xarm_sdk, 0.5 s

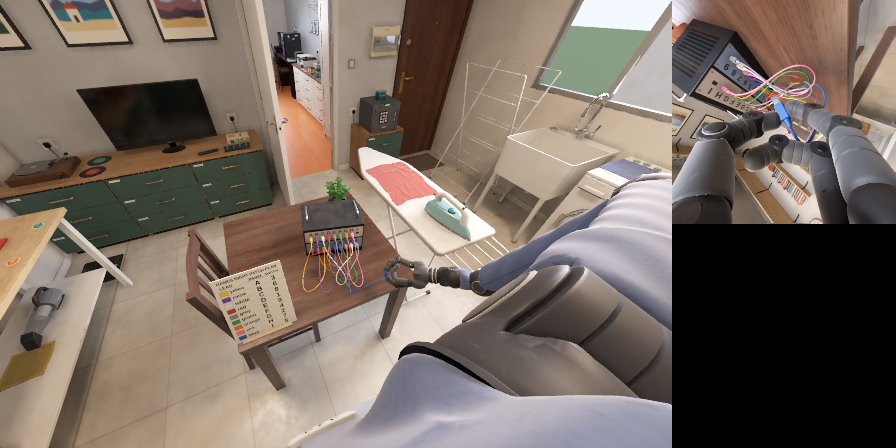R 506 -557 886, 76 50 -41, -64 60 -47, 0, tips 0 -14 168, 15 10 175, -15 -25 119. Base. Camera 122 -56 1738, 61 -39 -69, -54 -84 0
arm.set_servo_cartesian([505.9, -557.2, 886.0, -131.1, 51.5, -91.3])
arm.set_gripper_position(0)
arm.move_thumb(0.0, -14.1, 168.3)
arm.move_index(15.2, 10.1, 175.5)
arm.move_middle(-15.2, -25.4, 119.1)
base.move(0.0, 0.0, 0.0)

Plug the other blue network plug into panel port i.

arm.set_servo_cartesian([579.5, -582.4, 914.0, -105.2, 41.1, -72.5])
arm.move_thumb(0.0, -1.9, 162.0)
arm.move_index(15.2, -7.8, 166.6)
arm.move_middle(-15.2, -25.3, 119.5)
